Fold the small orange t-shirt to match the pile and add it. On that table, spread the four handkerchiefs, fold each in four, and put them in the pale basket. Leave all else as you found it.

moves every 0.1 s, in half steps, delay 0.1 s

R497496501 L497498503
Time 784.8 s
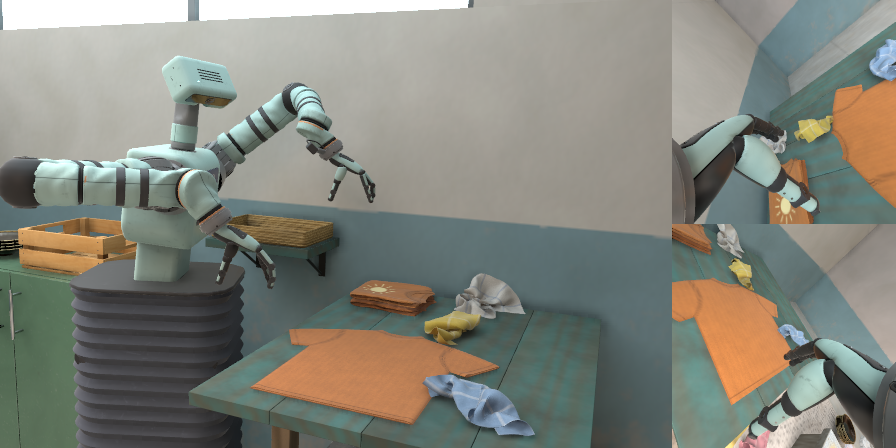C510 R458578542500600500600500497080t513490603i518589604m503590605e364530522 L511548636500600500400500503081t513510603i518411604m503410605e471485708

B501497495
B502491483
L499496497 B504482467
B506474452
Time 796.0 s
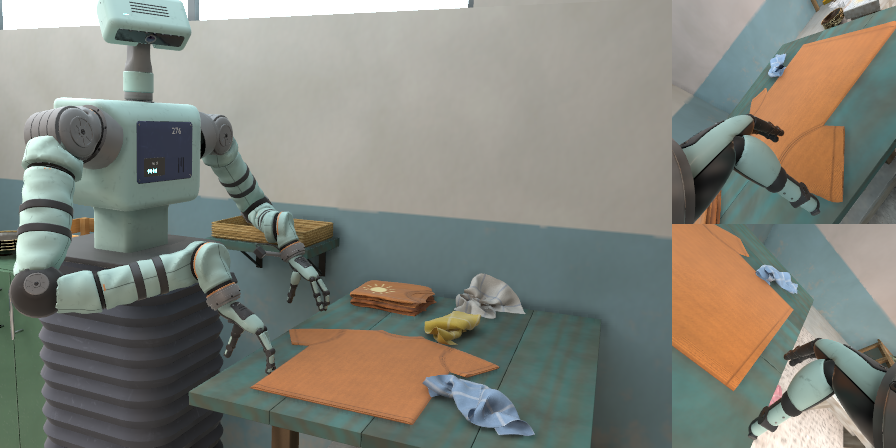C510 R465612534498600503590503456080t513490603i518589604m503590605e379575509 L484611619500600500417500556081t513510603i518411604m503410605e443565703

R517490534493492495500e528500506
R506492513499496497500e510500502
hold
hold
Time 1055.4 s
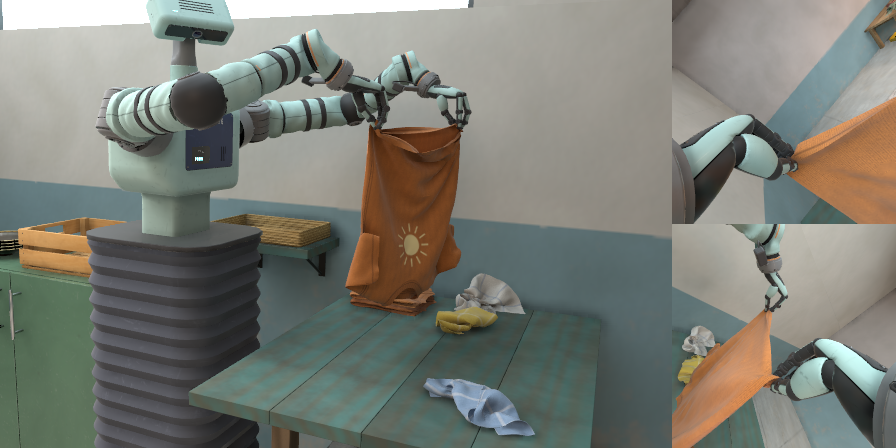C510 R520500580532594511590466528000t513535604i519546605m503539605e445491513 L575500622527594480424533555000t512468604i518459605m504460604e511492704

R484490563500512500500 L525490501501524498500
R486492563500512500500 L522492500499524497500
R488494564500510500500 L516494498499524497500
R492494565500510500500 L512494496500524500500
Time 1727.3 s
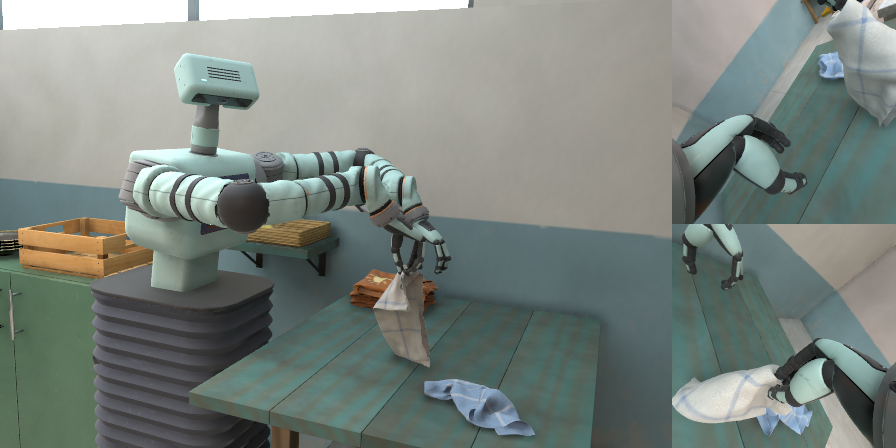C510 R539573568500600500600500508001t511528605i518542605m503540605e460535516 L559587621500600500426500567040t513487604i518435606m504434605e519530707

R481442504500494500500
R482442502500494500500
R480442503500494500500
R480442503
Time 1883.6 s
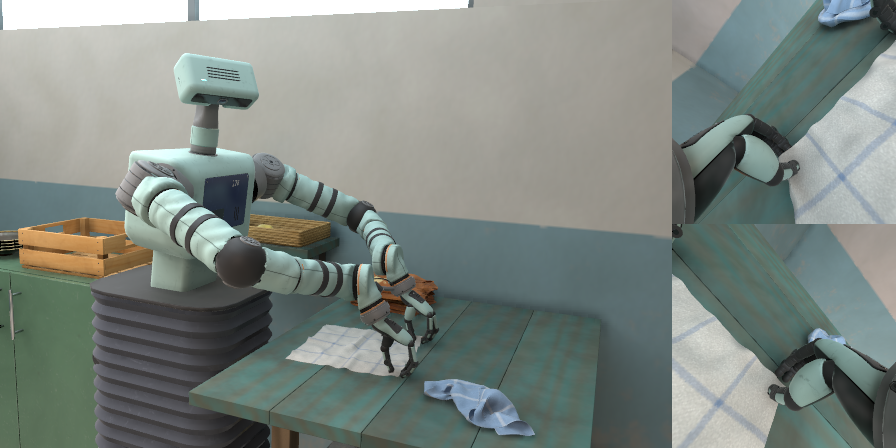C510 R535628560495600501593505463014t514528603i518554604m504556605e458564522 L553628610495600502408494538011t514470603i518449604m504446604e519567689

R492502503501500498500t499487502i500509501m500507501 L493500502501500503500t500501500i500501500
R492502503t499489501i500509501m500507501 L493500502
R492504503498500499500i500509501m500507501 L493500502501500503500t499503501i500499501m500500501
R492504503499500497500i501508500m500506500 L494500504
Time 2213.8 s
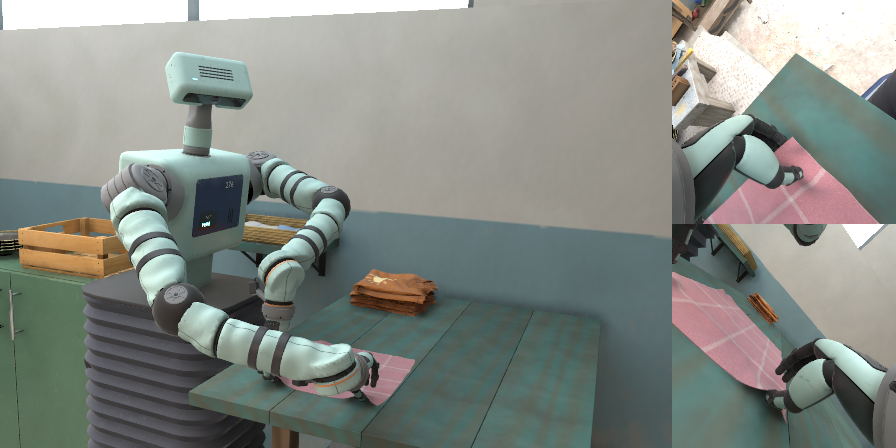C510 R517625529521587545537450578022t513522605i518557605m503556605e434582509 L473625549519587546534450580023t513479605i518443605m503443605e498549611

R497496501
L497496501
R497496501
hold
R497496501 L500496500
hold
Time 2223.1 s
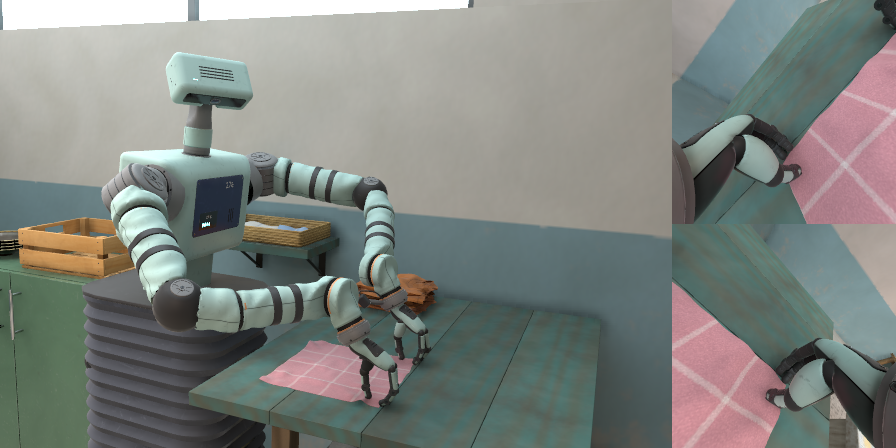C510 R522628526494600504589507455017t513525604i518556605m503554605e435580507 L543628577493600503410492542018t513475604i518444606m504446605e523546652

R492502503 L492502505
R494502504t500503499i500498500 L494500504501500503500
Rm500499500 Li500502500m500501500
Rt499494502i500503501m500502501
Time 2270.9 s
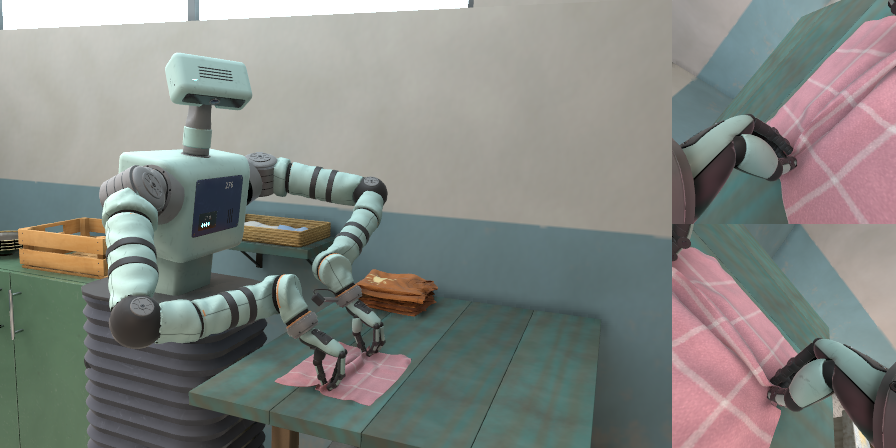C510 R501628539505600498592495461000t512526604i518538604m504539605e418586504 L521628586499600501408499539000t513465603i518453604m504453604e523547655

Rt501511497
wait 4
R498506499
hold
R498504499500500500500 L499498502
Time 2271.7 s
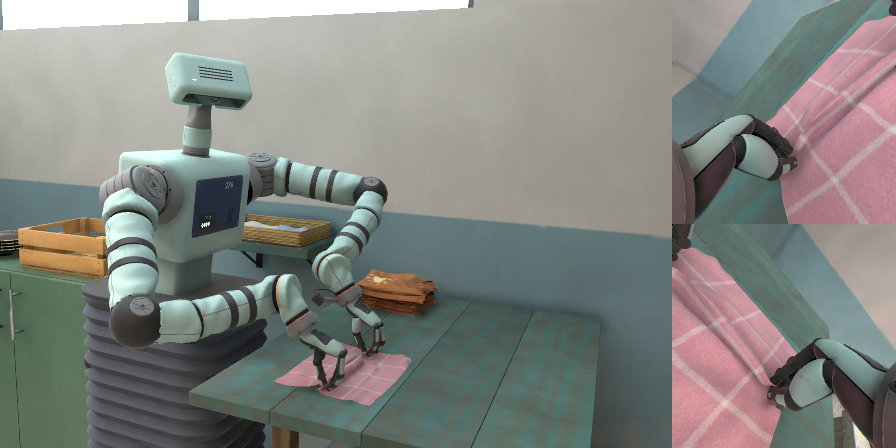C510 R501628539505600498592494461000t512526604i518538604m503538605e418586504 L521628586499600501408499539000t513465603i518453604m504453604e523547655

R497502501499500502500 L499496502498500499500
R496500500499500502500
R496498500501500503500 L498496499i500504499
R496496500 L497494501501500498500
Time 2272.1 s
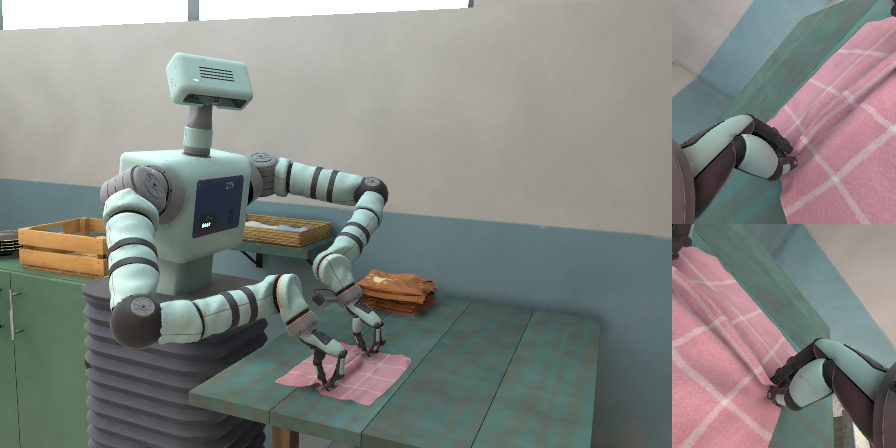C510 R501628539503600498592496461000t512526604i518538604m503538605e418586504 L521628586499600500408500539000t513465603i518453604m504453604e523547655

R497492501 L497492501
R497490503 L497490501
R497488503501500503500 L499488502m500501500
R497488501e508488495 L499486502t500495499
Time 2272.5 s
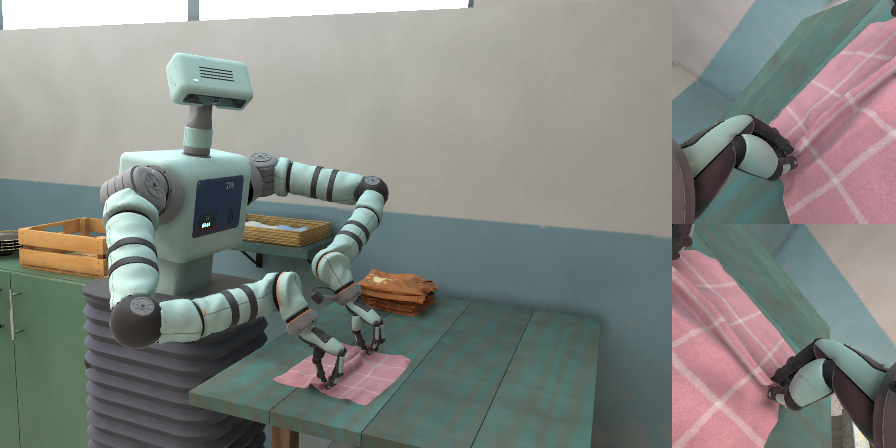C510 R501626539502600499592497461000t512527604i518538604m503538605e418586504 L521627586500600500408500539000t513465603i518453604m504453604e523545655

R499486502 L499484502
R499484502 L499484502t500495498i499504499m500502499
R497482501501502503500 L497482501500502500500
R497480501 L497480501i499505499
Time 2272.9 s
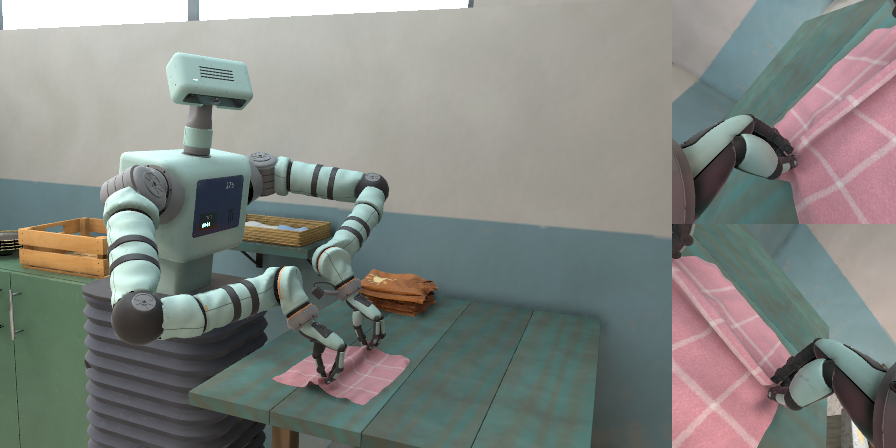C510 R500624539501600500592499460000t512527604i518538604m503538605e419584503 L521623586500600500408500539000t513465603i518453605m504454604e524543656

R499476502 L499478502500502500500
R497476501499502502500 L499476504e502476501
R497478501 L499478504t501494498e502480501
R499484502 L499484502
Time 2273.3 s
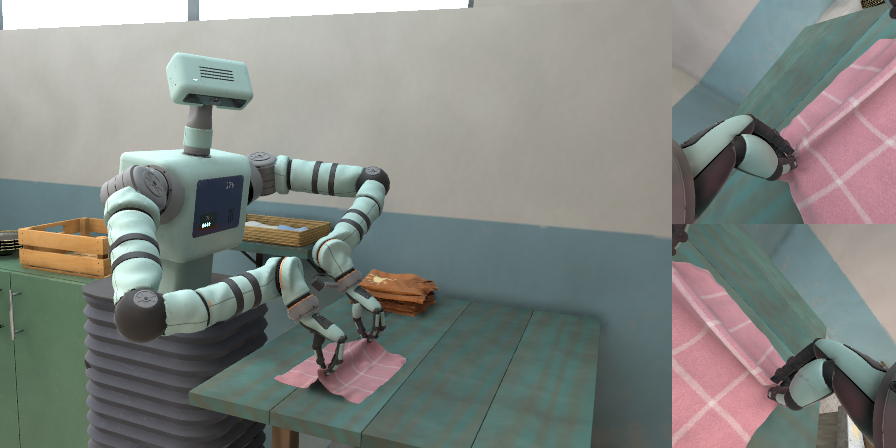C510 R500619539500600500591500459000t512527604i518538604m503538605e421583502 L521619586500600500408500540000t513465603i517454605m504454604e524539656

R499490502
hold
hold
L497496501
hold
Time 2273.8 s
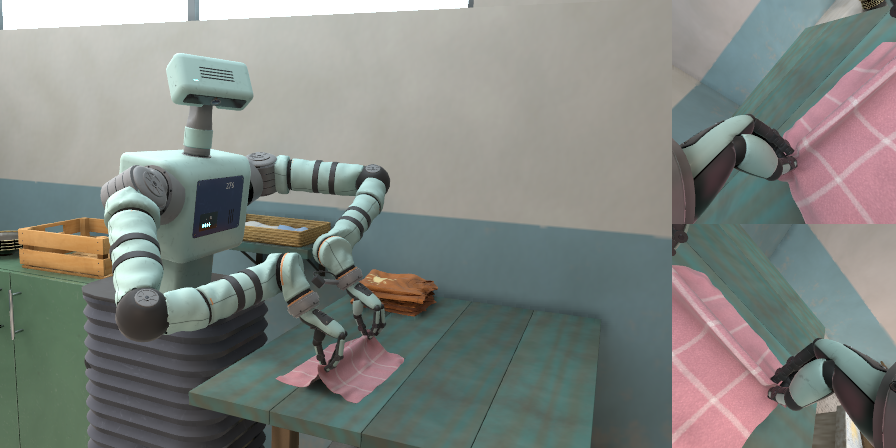C510 R500618539500600499591500459000t512527604i518538604m503538605e421582502 L521618586500600500408500540000t513465603i517454605m504454604e524539656

R499490502502500501500 L499490502500502500500
R499480502 L499480502
R499470504 L499472504501500503500
R499464504499502502500 L499466504
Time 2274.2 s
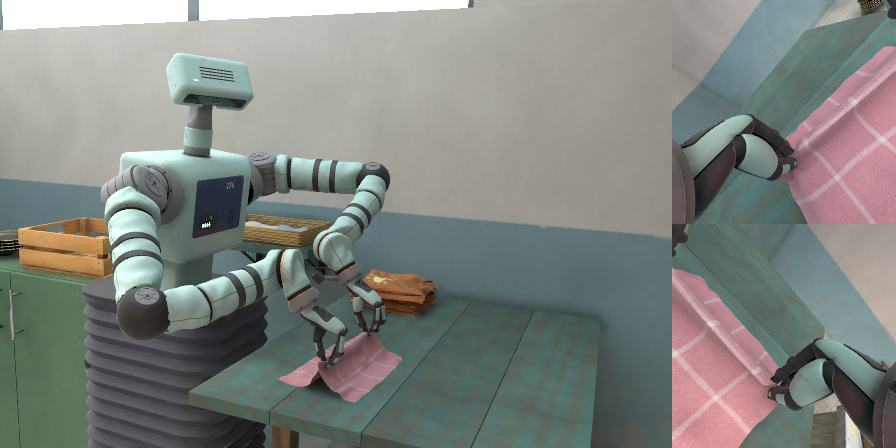C510 R500615540500600500591500459000t512527604i518538604m503538605e422581501 L521615586499600501409499541000t513465603i517454605m504454604e524536657

R498464506501502503500 L500464504501502503500
R499466508501502503500 L500466506
R499466508 L499466508
R499468508501500503500 L501468509501500503500
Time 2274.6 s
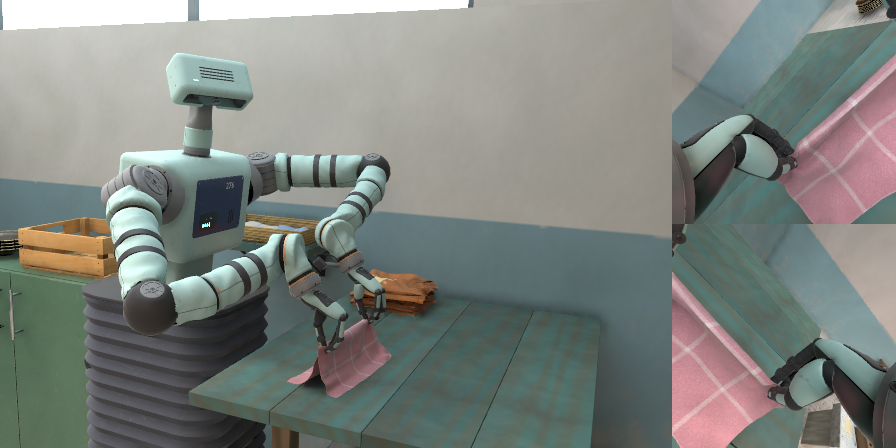C510 R500607541498600501591502458000t512527604i518538604m503538605e425578501 L521607587498600501409498542000t513465603i517454605m504454604e524531660

R500472511502500505500 L500470511502502505500
R501472513502500507500 L502472511502502505500
R504472519502502507500 L504474517502500507500
R504476523503502508500 L506476524503500508500
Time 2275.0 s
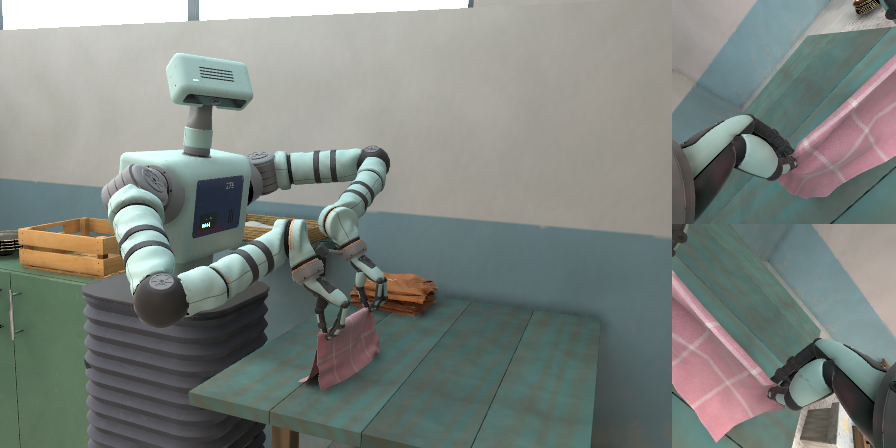C510 R501602544494600503590507458000t512527604i518538604m503538605e431575501 L522602590494600503410493542000t513465603i517454605m504454604e524526664

R504476527503500508500 L506476528505500508500
R507476533503500508500 L507476531503500508500
R508478535503500508500 L508478533503500508500
R510480536503500508500 L510482536503500508500
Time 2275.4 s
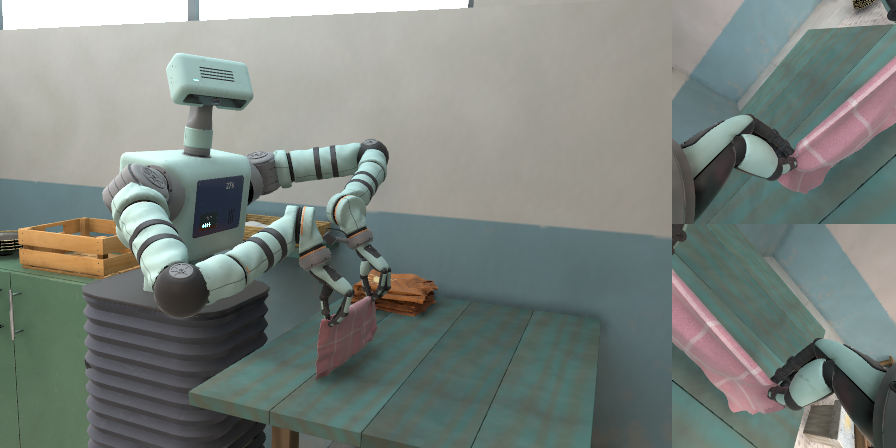C510 R502597550488599505590513458000t512527604i518538604m503538605e439571504 L524597597488599505410487542000t513465603i517454605m504454604e524522672

R507484531504500506500 L507486531504500506500
R503488525503500503500 L504488523503500503500e495486517
R499492513 L502492511
L499496504
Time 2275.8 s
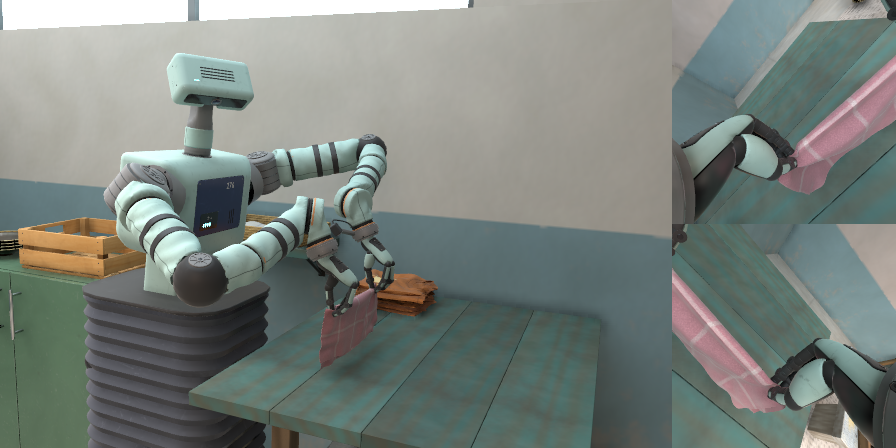C510 R504595556484599507589517458000t512527604i518538604m503538605e444568506 L525595602485599507411483542000t513465603i517454605m504454604e523519677

hold
hold
hold
hold
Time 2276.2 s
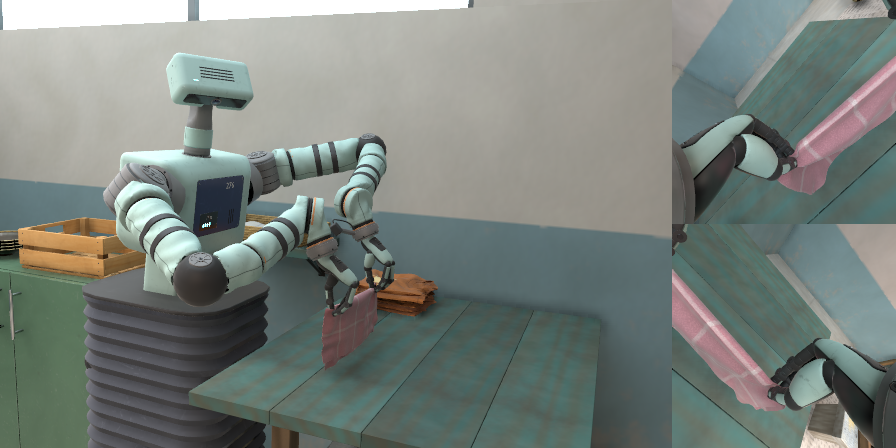C510 R504595555484599507589517458000t512527604i518538604m503538605e444568506 L525595602485599507411483542000t513465603i517454605m504454604e523519677

hold
L496498499
hold
hold
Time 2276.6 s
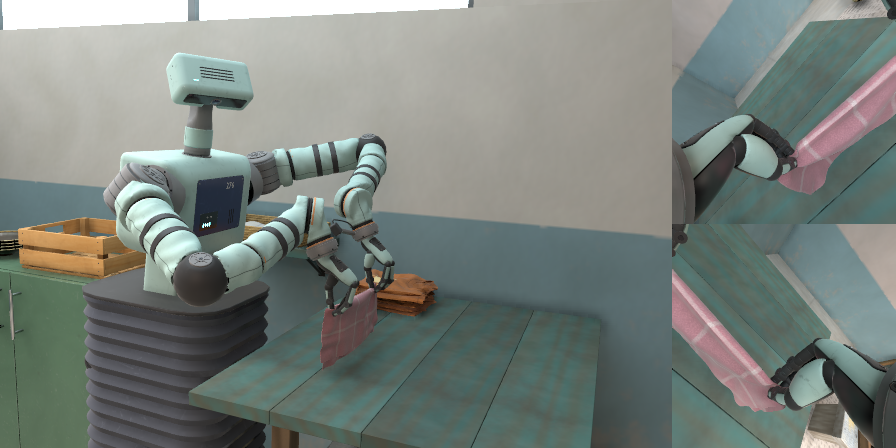C510 R504595555484599507589517458000t512527604i518538604m503538605e444568506 L525595602485599507411483542000t513465603i517454605m504454604e523519677

hold
hold
hold
hold
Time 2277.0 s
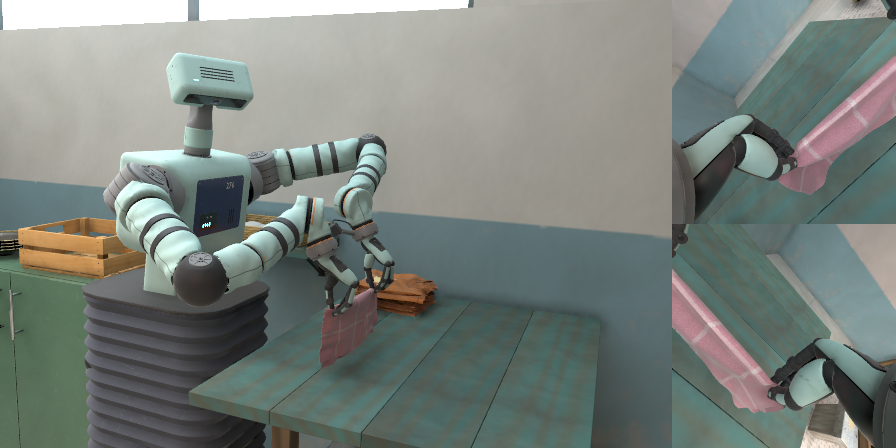C510 R504595555484599507589517458000t512527604i518538604m503538605e444568506 L525595602485599507411483542000t513465603i517454605m504454604e523519677

hold
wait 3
R500502500501500503500 L500502500501500503500
R505506498502500505500 L505506498502500505500
R510512495503500508500 L510512495503500508500
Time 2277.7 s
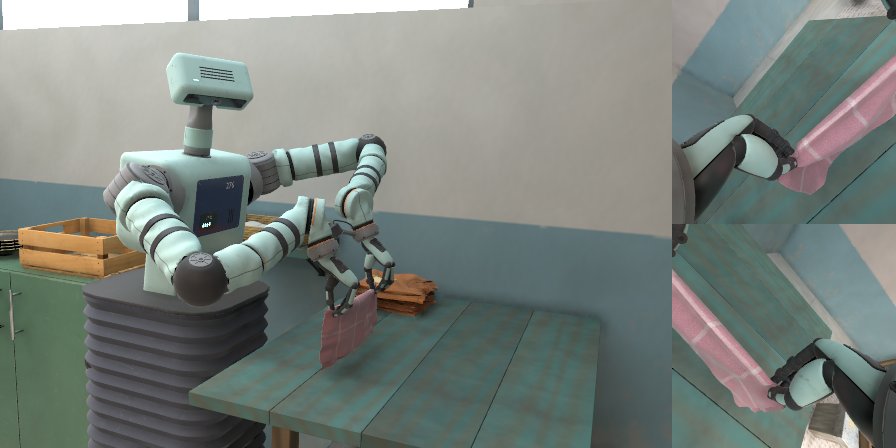C510 R504596555482598508589519458000t512527604i518538604m503538605e444568506 L525596601483598508411481542000t513465603i517454605m504454604e523520676

R513516494505500510500 L513516494505500510500
R514520492506500511500 L514518492505500510500
R516520491505500508500 L516520491505500510500
R518520492503500508500 L518520492505500508500
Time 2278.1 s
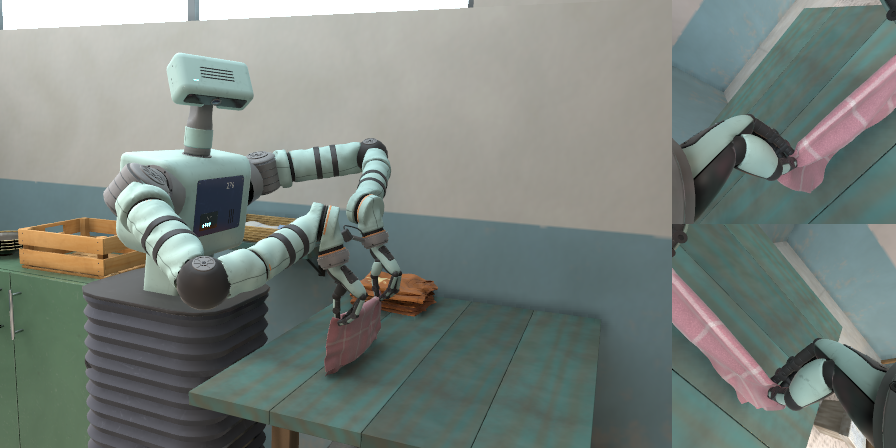C510 R508601554474596512587528459000t512527604i518538604m503538605e445570508 L529601600474596512413472541000t513465603i517454605m504454604e524523673

R521520491503500508500 L521520491503500508500
R521520489504500506500 L521522489502500507500
R521520489502500505500 L523522490502500505500
R523520490502500505500 L523520490502500505500
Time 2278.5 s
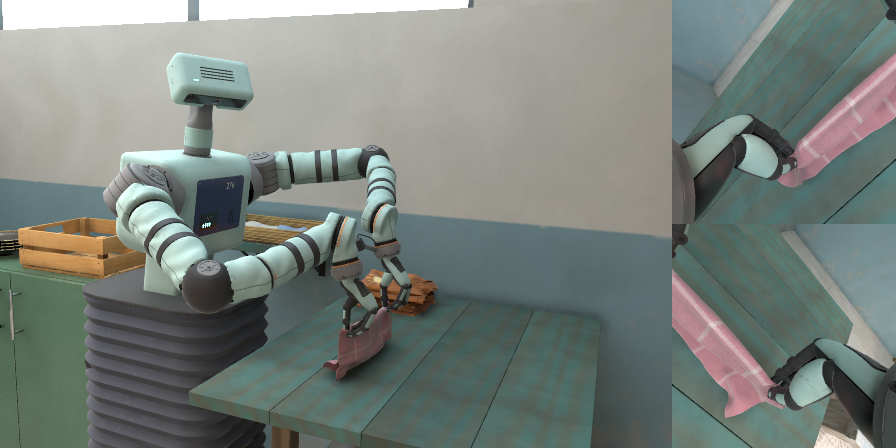C510 R513606551468594515585535460000t512527604i518538604m503538605e447572511 L534606597469594515415465540000t513465603i517454605m504454604e525528670

R523520490502500505500e511514521 L523520490502500505500
R523520490502500505500 L524520488502500505500
R522520487502500505500 L523520490504500506500
R522520487502500505500 L521520489504500506500
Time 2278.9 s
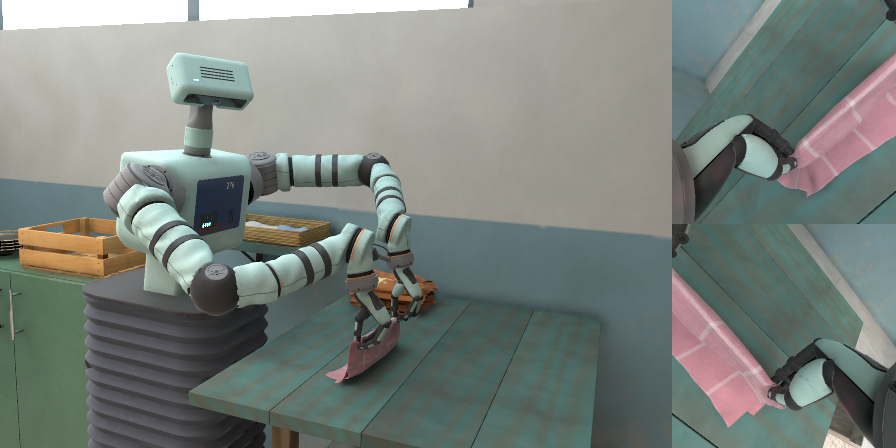C510 R518612548464592517583540461000t512527604i518538604m503538605e449574515 L540612595464592517417460539000t513465603i517454605m504454604e525533665

R521520489504500506500 L521518489502500505500
R521518489502500505500 L523520490502500505500
R521518491502500505500 L521520489502498505500
R521520491502500505500 L521520491502498505500
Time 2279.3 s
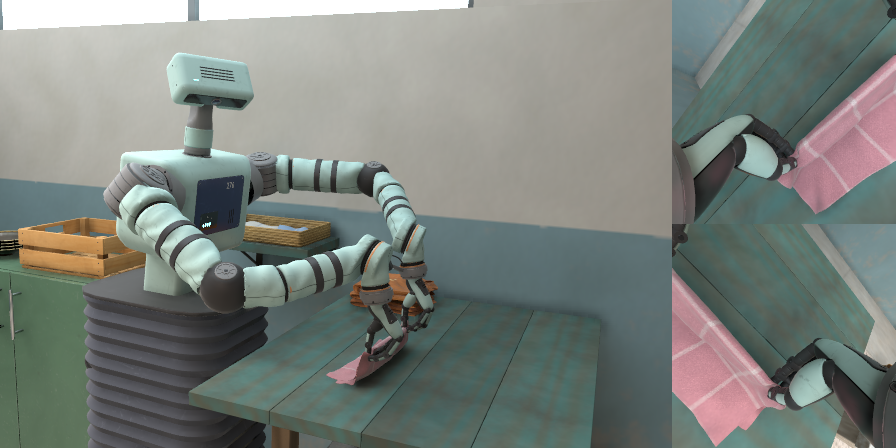C510 R524617546459589519581546462000t512527604i518538604m503538605e453574519 L545617592459589519419454537000t513465603i517454605m504454604e525538659

R521520491502500505500 L521520491502500505500
R521518491502500505500 L521518491502500505500
R519516490501500503500 L518516492500500504500
R516514493 L514514492
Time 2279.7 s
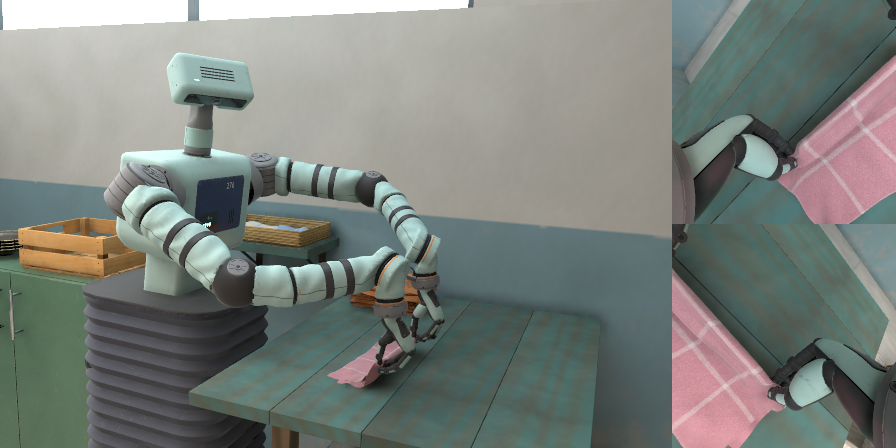C510 R529622544455587521578550463000t512527604i518538604m503538605e457573525 L550621590454586521422450537000t513465603i517454605m504454604e523544654

R511512494500500500500 L514514492
R511510494 L513512494501500498500
R511510494 L510510495
R513506494 L511506494
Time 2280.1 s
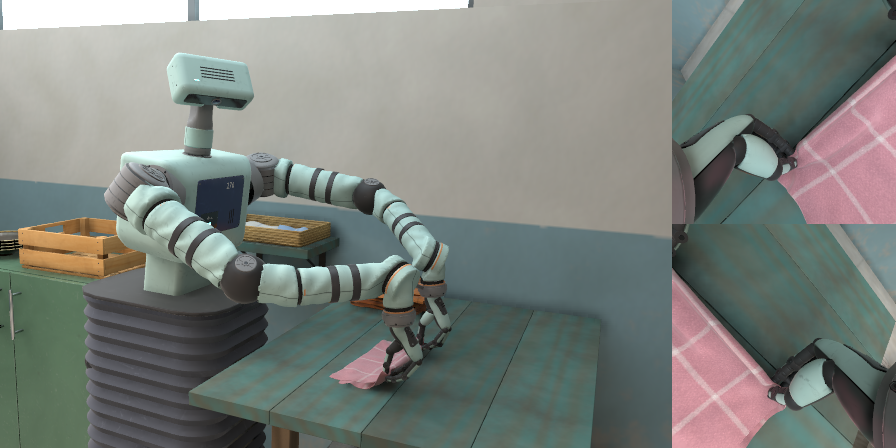C510 R532625542454586521578551464000t512527604i518538604m503538605e460572528 L553625588454586521422450536000t513465603i517454605m504454604e522548650

R511502494 L513502494
R508500495 L510500495
R505496498 L505498498
R500496500
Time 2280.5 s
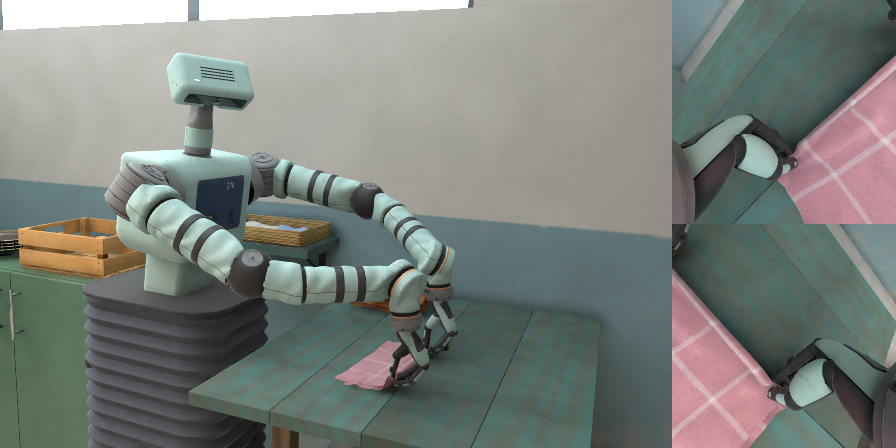C510 R535626541454586521578550464000t512527604i518538604m503538605e462570530 L556626587454587521422450537000t513465603i517454605m504454604e521550647

R497496501
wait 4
R496496500
hold
R496496500
hold
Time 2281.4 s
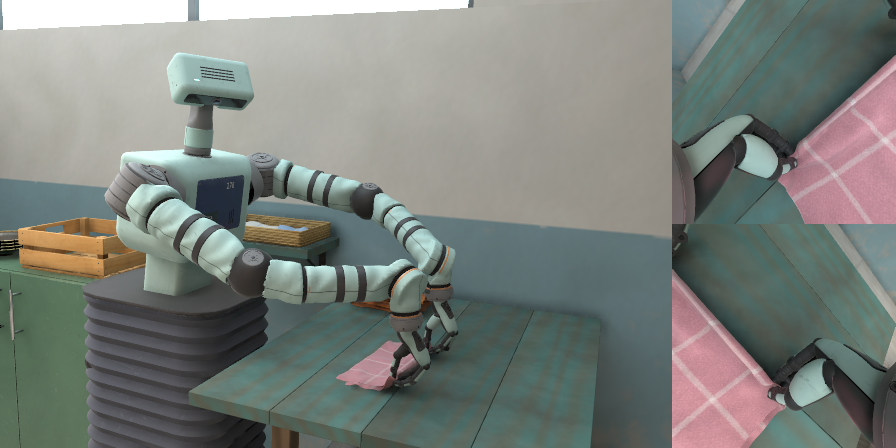C510 R535626541454587521578550463000t512527604i518538604m503538605e462570530 L556626587455587521421450537000t513465603i517454605m504454604e521550647

hold
Lm500501500
Rt501506499i499500500m500502500 Lt500498499i500501499m500498500
R498496499t501500500i500510502m500512501 L498496499t500507501i500495500m500493501
Rt501495500i501515501m500516500 Lt500512501i500490500m500490501
Ri500517501 Lt500512501m500491501
Ri499511500m500509500
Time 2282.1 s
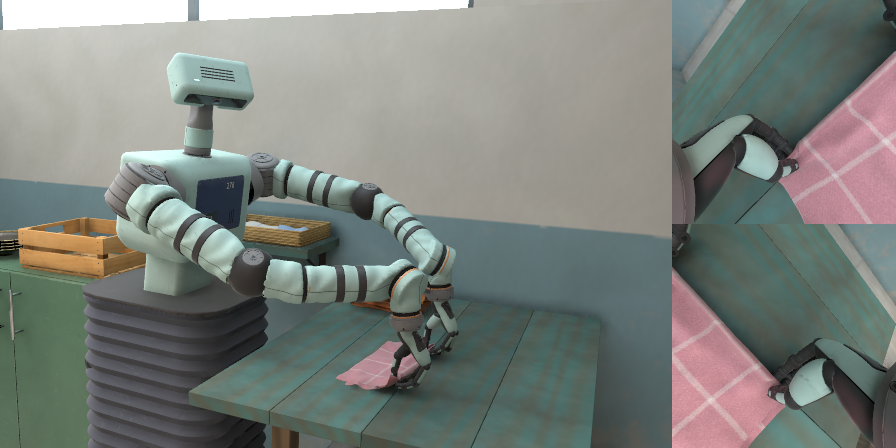C510 R535626541454587521578550463012t513525604i519549605m503550605e462570530 L556626587455587521421450537014t513473604i517447605m504447605e521550646

Ri499505500
hold
hold
hold
R497496501
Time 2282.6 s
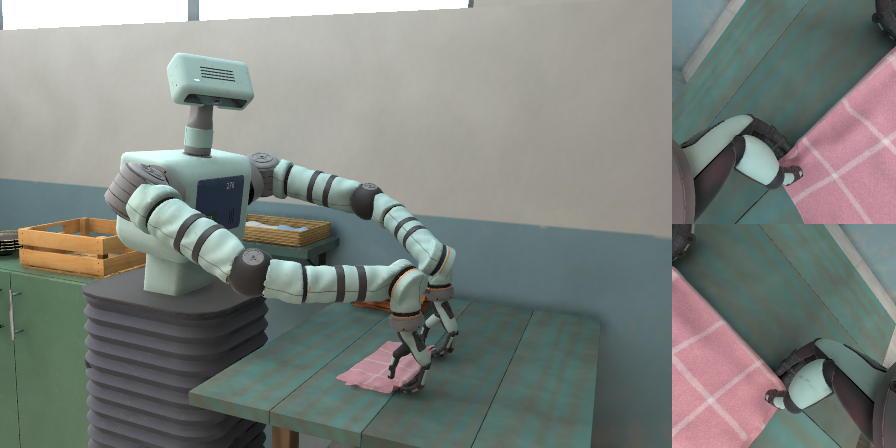C510 R535626541454587521578550463022t513522604i518557605m503556606e462570530 L556626587455587521421450537022t513478604i517444605m504443605e521550646

L499496502
hold
R497496501
L497496501
R498496499
hold
